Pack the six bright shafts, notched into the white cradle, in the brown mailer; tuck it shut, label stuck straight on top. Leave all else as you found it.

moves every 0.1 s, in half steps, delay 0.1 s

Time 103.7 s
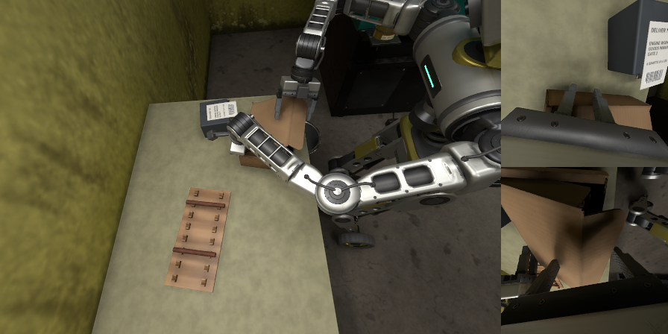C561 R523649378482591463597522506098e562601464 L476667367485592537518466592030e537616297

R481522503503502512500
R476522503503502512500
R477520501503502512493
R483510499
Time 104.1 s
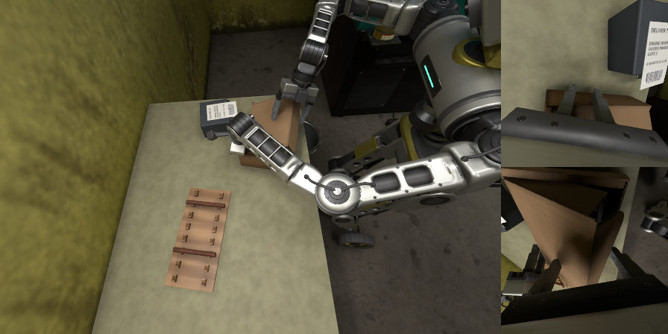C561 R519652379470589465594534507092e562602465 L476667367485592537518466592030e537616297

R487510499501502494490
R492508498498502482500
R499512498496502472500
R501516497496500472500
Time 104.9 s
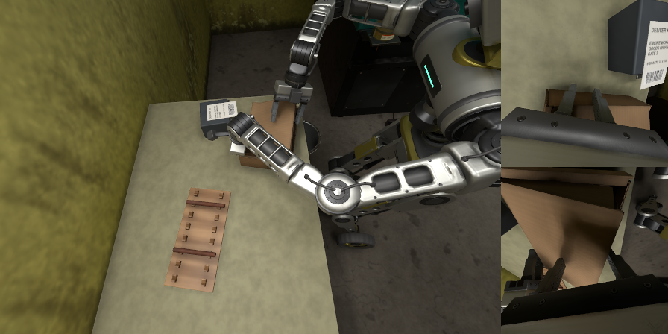C561 R518653378481591463597522506076e561603463 L477667367485592537518466592030e537616297

R502520499499500484500
R499514498
hold
hold
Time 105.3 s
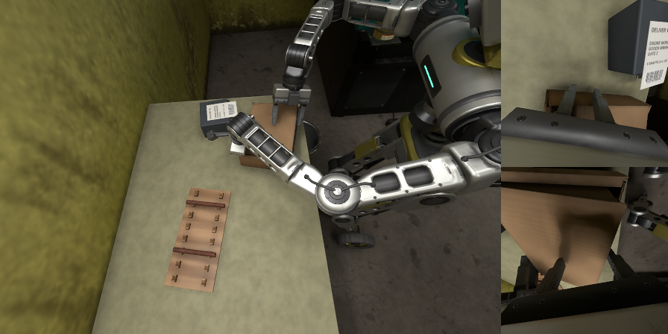C561 R519656378488592462599516505076e560605462 L477667367485592537518466592031e537616297

hold
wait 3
R504510500500498493500
R513512501499498491516
R520514501499498491500
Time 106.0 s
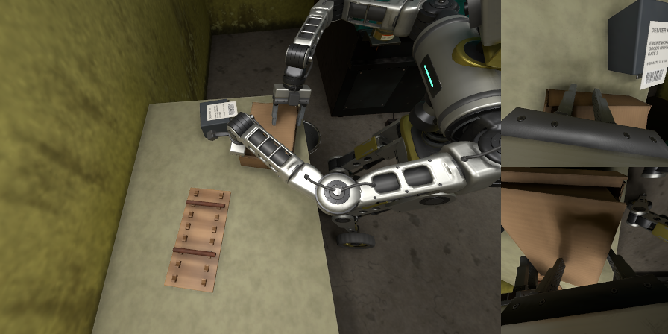C561 R519656378488592462599515505080e560605462 L476667367485592537518466592030e537616297

R519512500499500491515
R519516500499500487500
R512518500499500484500
R509520499499500484500
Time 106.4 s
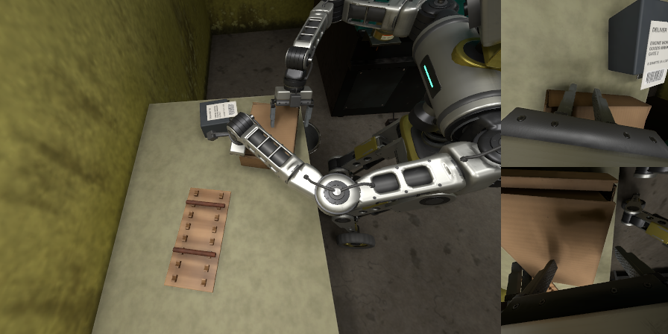C561 R522659378494592460599509505108e561607463 L477667367486592537518466592030e537616297

R507518500499500487500
hold
hold
hold
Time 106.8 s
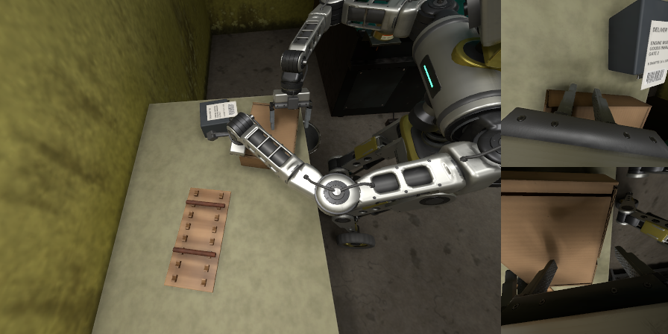C561 R522661378499591459600503505108e560608462 L477667367486592537518466592030e537616297

R506482501 L497478499
R506460501501498497500 L494454499
R497442502500492504500 L495430492502504506500
R490442506500484512491 L499422479503510512500
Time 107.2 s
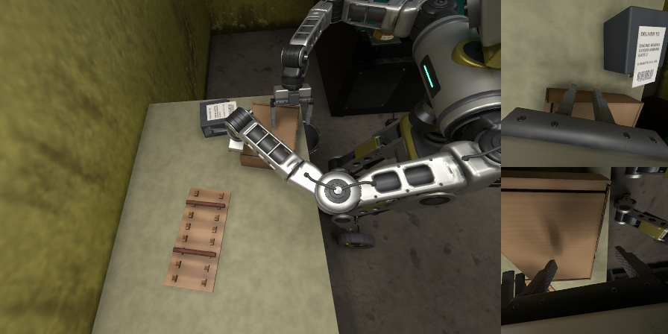C561 R523655378500592460600503507108e560607462 L476660367486592537518466592030e536614297

R487456509500476519500e505476508 L511438465502518518500
R486474511500474522500e506482510 L521462455503522524500
R485488510498472523500 L525476451505524526500
R485492510499472524494 L527482449506526525500
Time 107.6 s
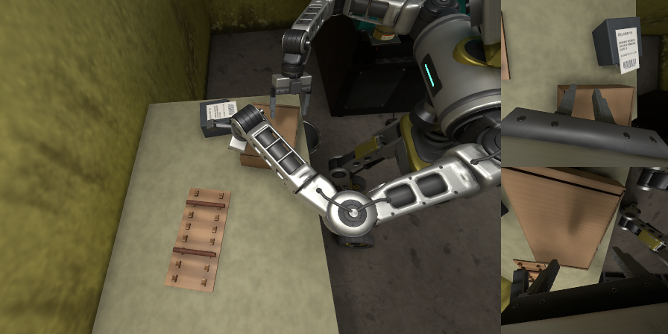C561 R520647381494591459596517524099e561601464 L479649358477588542536468588030e538610284

R483492511499474524500 L528478451506526525500
R486496511501474523500 L530482450505524526500
R484498512501472523500 L527480449505524526500
R483498511499472524493 L527480449506526525500
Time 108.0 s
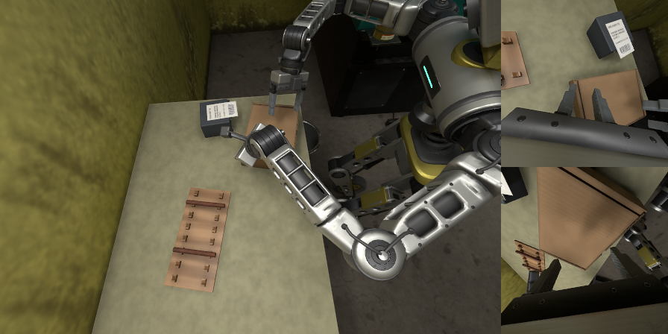C561 R516646383486589457584534543093e563602466 L485644347469581550558474577030e547612267

R485498510498474523500 L528480451506526525500
R486498511500474522500 L528480451505524526500
R486498511501472523500 L528480451505524526500
R485496510499472524493 L528480451505524523500
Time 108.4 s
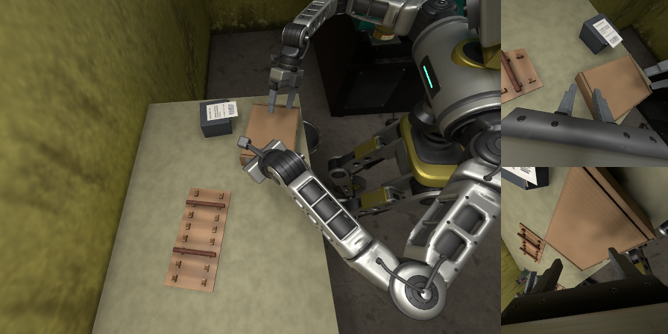C561 R513645385481586452566547559086e566604469 L492639336464572560575485564030e558612253

R487496509499472524500 L529480453505524523500
R487498509501474523500 L527480457505524523500
R486498511501474523500 L521486465503518519500
R486498511501472523495 L514490477501512513500
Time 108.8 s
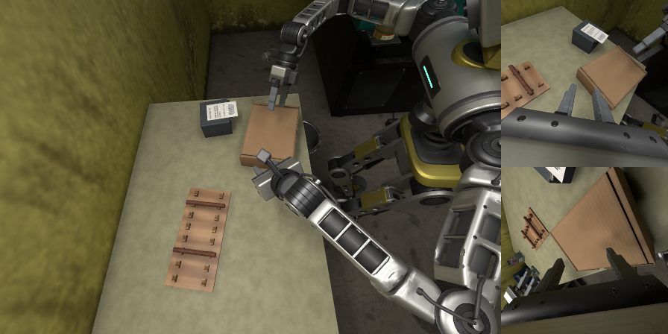C561 R510644387476582448542558570079e568605472 L498635326463563568587497549030e571611243

R485498510501472523500 L507496488
R485498510502474525500
R486498511502474525500
R486498511503474524493 L501500502
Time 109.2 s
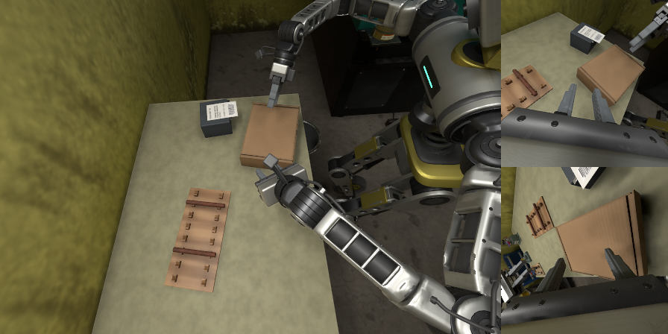C561 R506644390472577443516562577074e571607473 L499634324463561570589500546030e575610241

R486500511503474524500
R486500511505474526500 L500500500
R486500511506474525500
R486500511506476525500
